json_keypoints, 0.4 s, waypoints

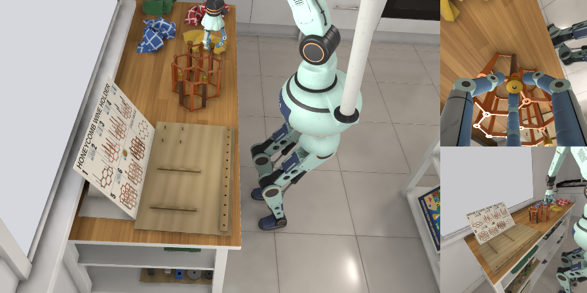R 325 -288 170, 1 0 -100, -33 94 0, 33, tips 0 -24 146, 21 13 146, -22 12 146. Base. Camera 570 1184 1189, -14 -65 -75, -99 15 6
{"arm": {"points": [323.9, -288.2, 290.2, 333.3, -312.6, 170.2, 315.8, -263.0, 170.3], "thumb": [0.0, -24.3, 146.4], "index": [20.5, 12.6, 146.0], "middle": [-21.5, 12.0, 146.2]}, "base": [0.0, 0.0, 0.000]}

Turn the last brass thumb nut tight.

{"arm": {"points": [323.8, -288.5, 290.4, 336.7, -310.3, 170.3, 311.2, -265.7, 170.5], "thumb": [0.0, -22.3, 146.4], "index": [19.3, 12.5, 145.9], "middle": [-19.6, 11.0, 146.1]}, "base": [0.1, -0.1, 0.000]}
